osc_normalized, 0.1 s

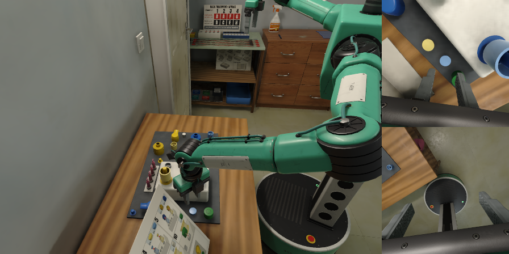R 495 -80 475, 0 0 -100, 0 -100 0, 110. L 422 656 103, 0 0 -100, -45 -89 0, 35. Base. Camera 197 1049 764, 39 -68 -62, -88 -48 -2

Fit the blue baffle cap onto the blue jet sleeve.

[-0.002, -0.001, 0.001, 0.000, 0.000, 0.000, -1.00, 0.004, 0.002, -0.005, 0.000, 0.000, 0.000, 0.37, 0.000, 0.000, 0.000]
